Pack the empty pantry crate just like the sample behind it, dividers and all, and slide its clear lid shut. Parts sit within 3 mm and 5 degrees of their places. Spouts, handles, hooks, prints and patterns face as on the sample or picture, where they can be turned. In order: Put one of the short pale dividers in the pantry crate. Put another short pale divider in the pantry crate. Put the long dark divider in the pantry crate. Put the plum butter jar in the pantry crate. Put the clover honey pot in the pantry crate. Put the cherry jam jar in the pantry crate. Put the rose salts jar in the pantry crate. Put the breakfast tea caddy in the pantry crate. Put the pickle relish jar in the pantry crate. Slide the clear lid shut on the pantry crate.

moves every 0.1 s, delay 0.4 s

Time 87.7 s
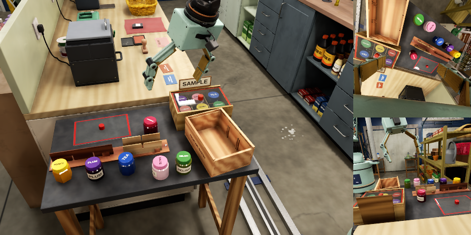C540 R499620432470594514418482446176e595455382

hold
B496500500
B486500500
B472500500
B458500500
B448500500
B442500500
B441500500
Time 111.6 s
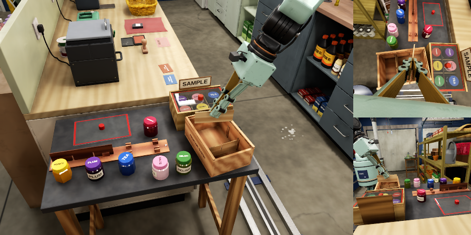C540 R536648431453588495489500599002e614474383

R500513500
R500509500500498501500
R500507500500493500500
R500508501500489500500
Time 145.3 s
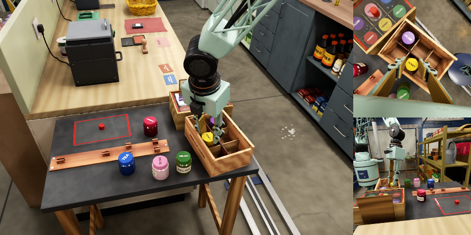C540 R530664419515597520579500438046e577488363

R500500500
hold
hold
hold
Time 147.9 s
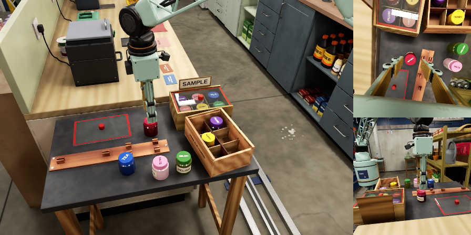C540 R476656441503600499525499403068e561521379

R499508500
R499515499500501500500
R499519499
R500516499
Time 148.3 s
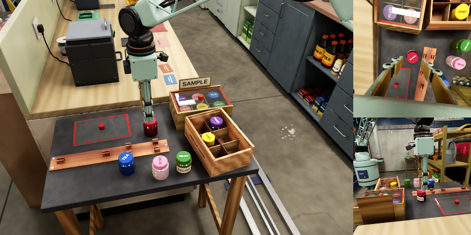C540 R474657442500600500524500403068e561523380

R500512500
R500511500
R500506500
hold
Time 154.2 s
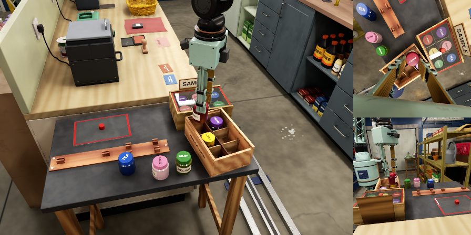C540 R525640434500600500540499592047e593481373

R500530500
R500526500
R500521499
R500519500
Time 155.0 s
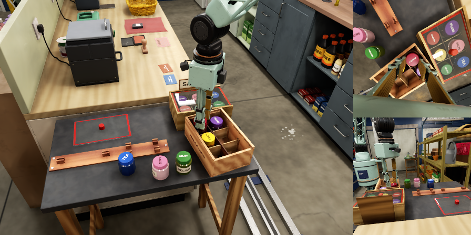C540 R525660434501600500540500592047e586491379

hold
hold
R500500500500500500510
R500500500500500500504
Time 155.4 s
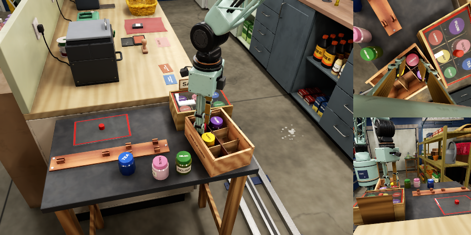C540 R525665434500600500540499592047e585493380

hold
hold
hold
hold
R500490500
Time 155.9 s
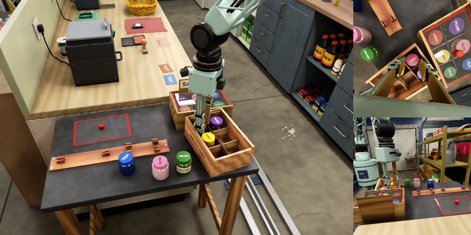C540 R525665434500600500540499592051e585493380

R500479500500499501500
R499467498500497503500
R496465495501495506517
R487473485501491509500
R479486473501489512500
R471499465501488513500
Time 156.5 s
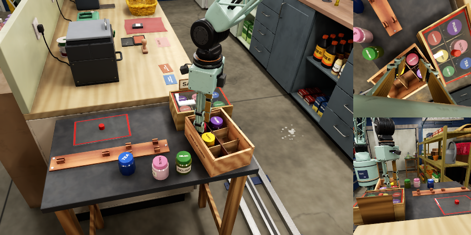C540 R525660434500600501539500592051e586491379

R469504461502488513500
R469506461501489513500
R470507464501490512500
R474505469500490511500
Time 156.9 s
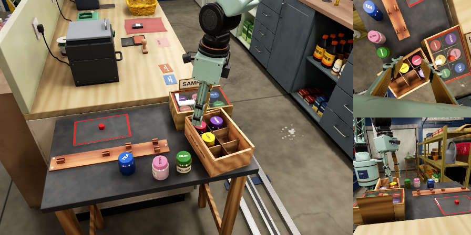C540 R520650428488599502528502596068e592481373

R477505472500491510500
R479505474500492509500
R480505475500493509500
R480505476500493509500
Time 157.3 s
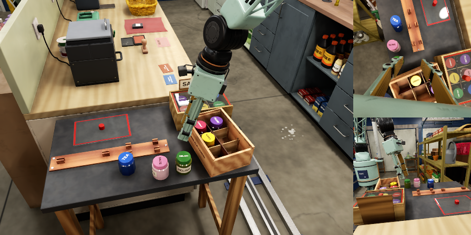C540 R509652414473596502514502599068e590478366

R481504477500493509500
R483504480500493508500
R486504485500495506500
R493502492499497504500
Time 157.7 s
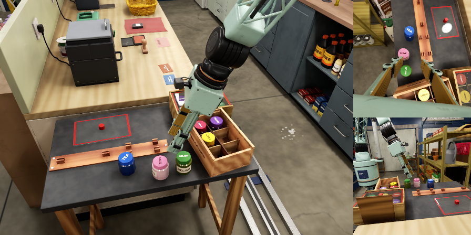C540 R499654401460592499501501600068e587479363

R497501496
hold
hold
R497507499
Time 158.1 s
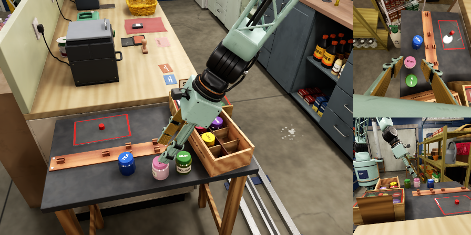C540 R492656393452587497492499600068e584481361

R495514499
R494518499
R496516500
R497513500
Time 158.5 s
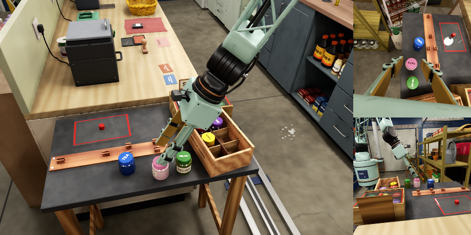C540 R492656392450587495491500600068e583481362

R497511500
R499505500
hold
hold
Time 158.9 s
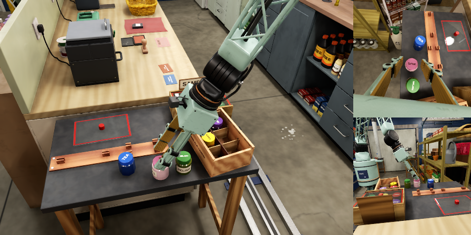C540 R490661392450587495491500600068e580486364

R500500500500500500471
hold
hold
hold
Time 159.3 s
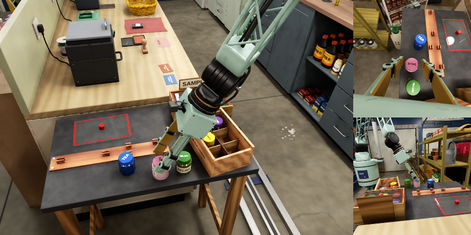C540 R489665392450586495491500600068e578488365

hold
hold
hold
hold
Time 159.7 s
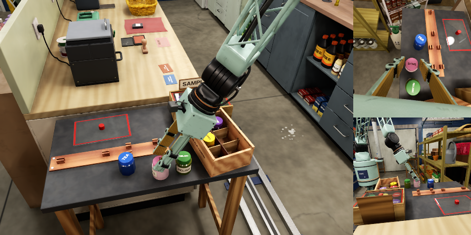C540 R489665392450586495491500600056e578488365

R500489500
R500476500500499500500
R502461500500497500500
R505455503500495500500
R518458510500494499500
R532466518499494500500
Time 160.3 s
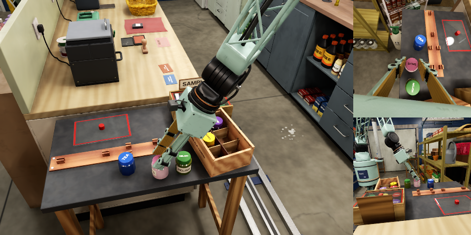C540 R489664392450586495491500600047e578487364

R542476525499494500500
R546482528499494500500
R547486527499494499500
R547486527499494499500
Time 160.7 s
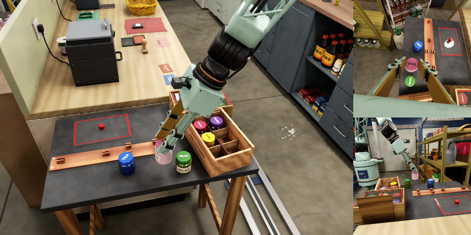C540 R494645395451587493484499599047e588476361

R547487527500494499500
R548489528500494499500
R548495528500494499500
R548502528499495499500
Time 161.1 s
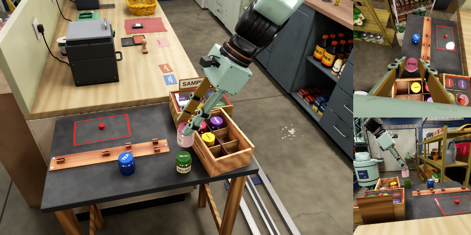C540 R510638404450586488477500597047e603470367

R544510525499495499500
R538514522500495499500
R527515516
R518511510500498499500
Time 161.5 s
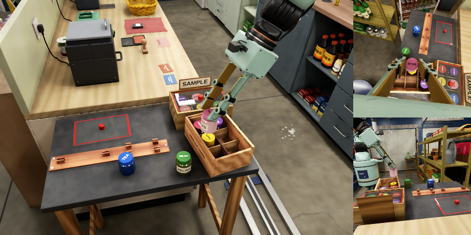C540 R531634417451586484468500595047e615466374

R509505505
R503502502501499499500
hold
hold
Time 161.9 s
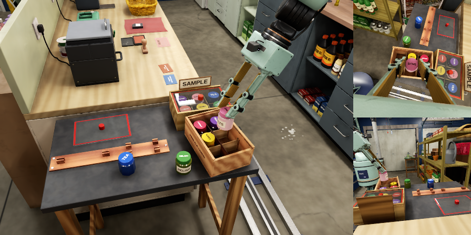C540 R545639425452586481463501593047e623469383

R500511499
R500523500500499500500
R499534500
R500534501
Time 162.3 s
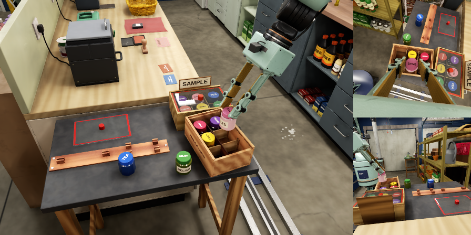C540 R547639426453586481462500593047e623470385

R500531500500500500500
R500525500
R500520500
R501518500
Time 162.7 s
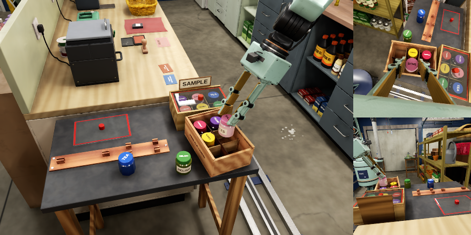C540 R547649426454586480461501592047e620475389

R500515500
R500511499
hold
R501501500
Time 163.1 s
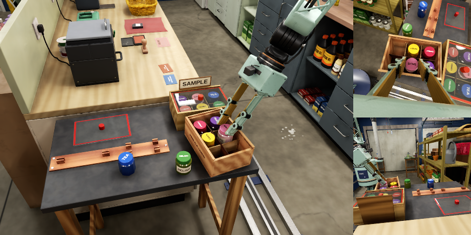C540 R547659426454586479461501592047e616482395

hold
hold
R500501500500500500510
R499501500500500500504
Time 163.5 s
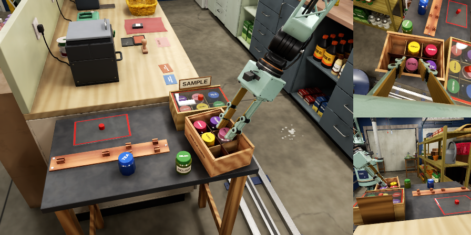C540 R547663426454586480461501592047e615485398

hold
hold
hold
hold
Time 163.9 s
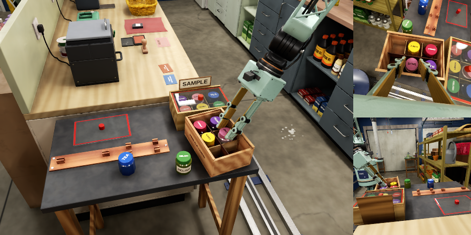C540 R547664426454586480461501592054e615485398

R500488500
R500476499501499500500
R499466498502495499500
R494466497503490498517
R484475495505486497500
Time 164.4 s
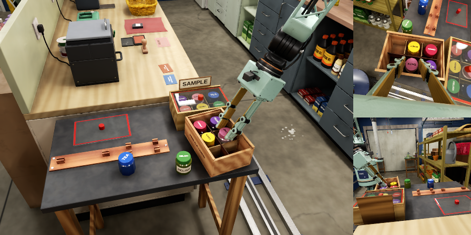C540 R547664426454586480461501592051e615486398

R474485491506483497500
R464498487506482496500
R460503486506482496500
R458505484507482497500
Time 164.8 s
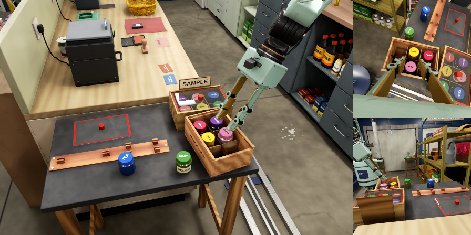C540 R546652425456587479455498589052e617478391

R458505484507482498500
R458504484507482498500
R458505485507482498500
R458505485507483498500
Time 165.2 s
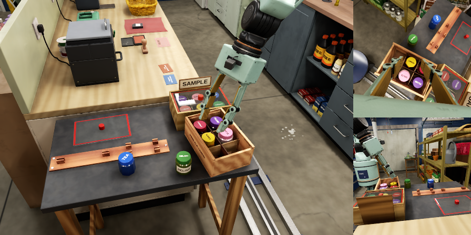C540 R531649420468592477431494573068e607478384

R458504485507483498500
R458505484507482498500
R458505484507482498500
R458505484507483499500
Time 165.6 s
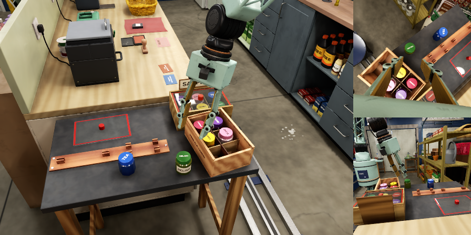C540 R515651414477595478416492554068e593484378

R458505485507483499500
R459505484507482498500
R458505484507482498500
R458506484507483498500
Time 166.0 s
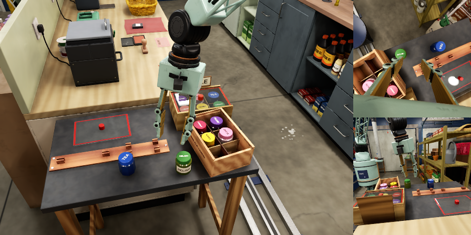C540 R496653407488598483404492526068e579490370

R459505485507483499500
R461505486507483499500
R465504487506485499500
R474503491505489500500
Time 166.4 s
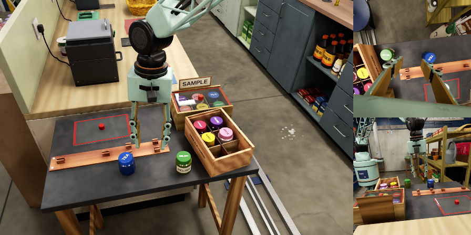C540 R479655400495599490400495500068e566499363

R483503495504493500500
R493501497
hold
hold
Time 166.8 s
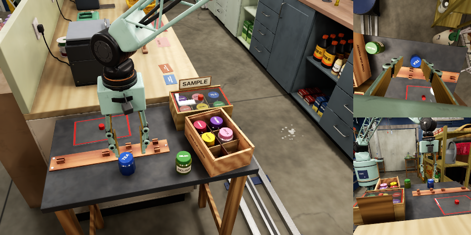C540 R463656394500600497403500477068e555509355

hold
R500507501
R500513501
R499518501
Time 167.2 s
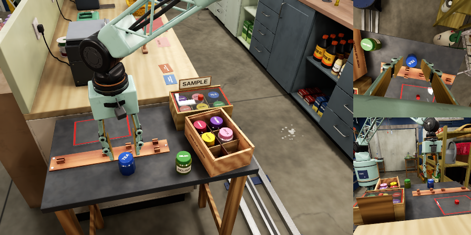C540 R460657393501600500404501473068e552511352

R500517500
R500514500
R500511500
R500505500
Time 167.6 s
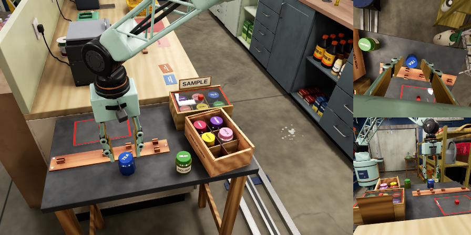C540 R460661394500600500404500473068e552512353

hold
hold
R500500500500500500471
hold
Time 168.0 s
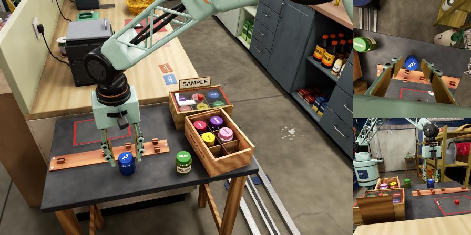C540 R460666394500600500404500473068e550516353

hold
hold
hold
hold
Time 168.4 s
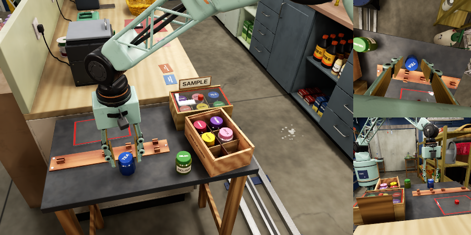C540 R460666394500600500404500473067e550516353

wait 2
R500490500500502500490
R500481500500505500500
R502473501500511500500
R505474501500516500500
R511477502499519500500
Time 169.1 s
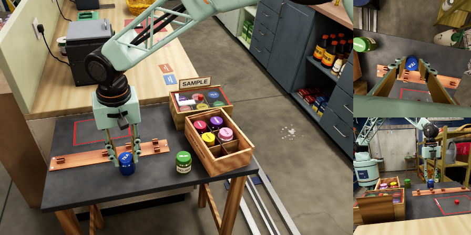C540 R460666394500600500404500473047e550516353

R516480503499520500500
R523487504499520499500
R528490505500520499500
R531491505500520499500
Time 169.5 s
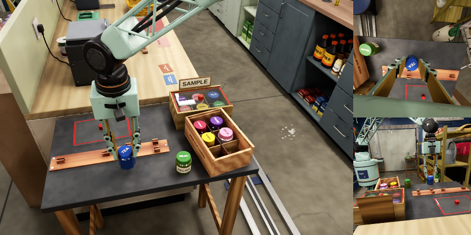C540 R461657394500600500401500487047e553510352

R531491506500520499500
R531492506499519498500
R531492505499519498500
R531492505500520499500
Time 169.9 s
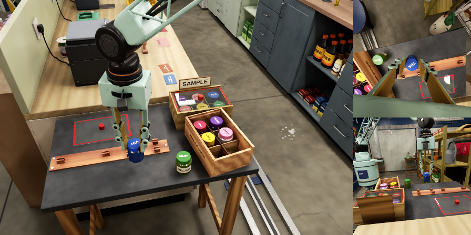C540 R468651395499600500401499513047e560501353

R531492506500520499500
R531492506500520499500
R531492506499520498500
R531492506499520498500
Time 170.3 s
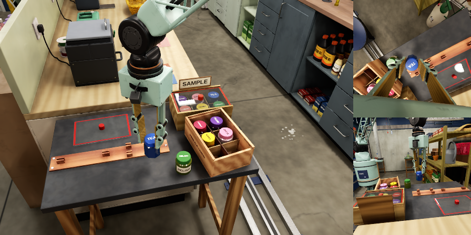C540 R481648397499600500408499540047e567492354

R531492506499520498500
R531492505500520499500
R532491505500520499500
R532492506500520499500
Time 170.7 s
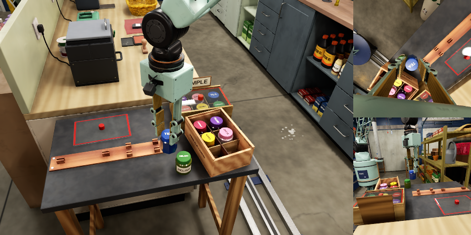C540 R494645400498600500424499565047e576484355

R531492506499520498500
R531494506499520498500
R531495505500519499500
R531497505500519499500
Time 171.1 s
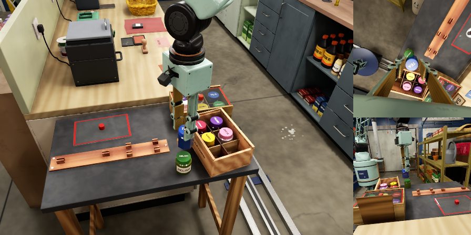C540 R507642402499600500446499584047e584477356

R531497506500520499500
R531499506499520498500
R531501505499520498500
R531502506500520499500
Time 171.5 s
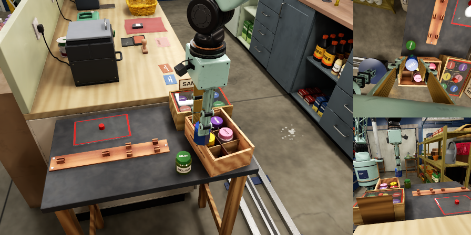C540 R522639405499600499476500597047e592471357

R531504505500520499500
R530505505500518499500
R526505505500516499500
R520503504500513499500
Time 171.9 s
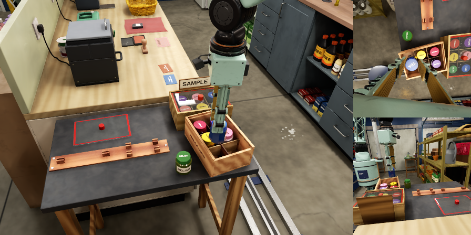C540 R535638407499600499505501600047e599467358

R513501502500509499500
R506501501
hold
R500500500500500499500
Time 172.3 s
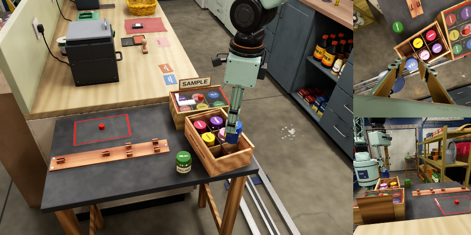C540 R547640409499600499531501595047e605465361

hold
hold
R500511500
R500523500
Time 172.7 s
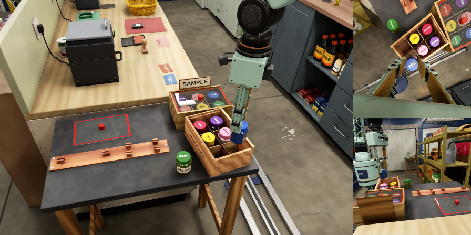C540 R550641410499600499539501592047e606464361

R500533500
R501534499
R500530499
R500526499
